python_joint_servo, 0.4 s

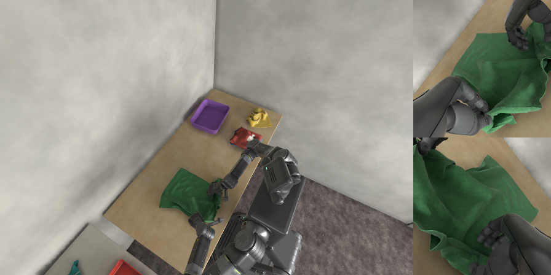R joints 39 33 -81 124 17 -82 63, 294 -40 32, -13 -5 -99, 91 38 -14, 36, tips 15 21 124, 21 72 125, 4 72 125, -13 73 122, -28 75 109. L joints 51 66 -94 138 16 -55 62, 292 169 72, 0 0 -100, -87 50 0, 0, tips 16 -38 126, 22 -52 126, 6 -51 127, -13 -47 122, -27 -49 109. Torso joints 345. Base. Camera 76 456 1383, 30 -52 -80, -87 -50 0
right.servo_j([0.681, 0.575, -1.421, 2.171, 0.303, -1.438, 1.107])
right.gripper.move(0.036)
right.move_thumb(0.015, 0.021, 0.124)
right.move_index(0.021, 0.072, 0.125)
right.move_middle(0.004, 0.072, 0.125)
right.move_ring(-0.013, 0.073, 0.122)
right.move_little(-0.028, 0.075, 0.109)
left.servo_j([0.898, 1.150, -1.635, 2.405, 0.279, -0.954, 1.080])
left.gripper.move(0.000)
left.move_thumb(0.016, -0.038, 0.126)
left.move_index(0.022, -0.052, 0.126)
left.move_middle(0.006, -0.051, 0.127)
left.move_ring(-0.013, -0.047, 0.122)
left.move_little(-0.027, -0.049, 0.109)
torso.move(0.345)
base.move(0.000, 0.000, 0.000)

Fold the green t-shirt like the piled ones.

right.servo_j([0.668, 0.577, -1.428, 2.150, 0.285, -1.413, 1.105])
left.move_thumb(0.019, -0.075, 0.107)
left.move_index(0.019, -0.031, 0.116)
left.move_middle(0.005, -0.039, 0.120)
left.move_ring(-0.013, -0.048, 0.122)
